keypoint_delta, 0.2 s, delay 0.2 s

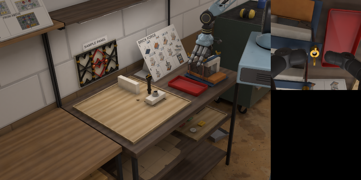R 391 878 1827, -4 100 -4, -65 -6 -76, 28, tips 0 -27 158, 30 122 159, 0 25 160, -30 122 159. Base. Camera 1052, -3 51 86, 100 5 0

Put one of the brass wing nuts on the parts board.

R500509500500500500500501501t500500500i500503497m500500500r500503497
